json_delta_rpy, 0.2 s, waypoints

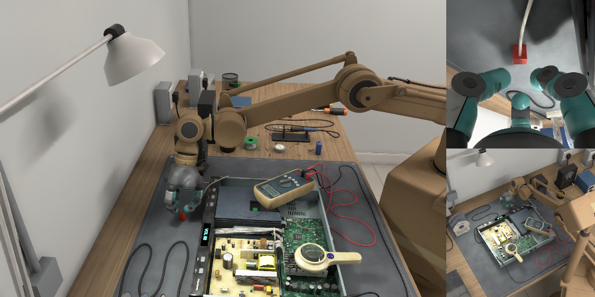R 485 676 840, -12 31 -94, -96 20 19, 25, tips 0 -23 120, 20 11 120, -20 11 119. Camera -170 1083 1471, 65 -56 -51, -65 -76 0

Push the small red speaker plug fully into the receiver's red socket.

{"arm": {"position": {"x": -0.7, "y": 1.4, "z": -18.6}, "rotation": {"roll": 0.5, "pitch": 1.0, "yaw": 0.3}, "grip": 0.22, "thumb": {"thumb_x": 0.0, "thumb_y": -2.0, "thumb_z": 0.1}, "index": {"index_x": 2.1, "index_y": 1.4, "index_z": 0.1}, "middle": {"middle_x": -2.5, "middle_y": 1.1, "middle_z": 0.2}}}
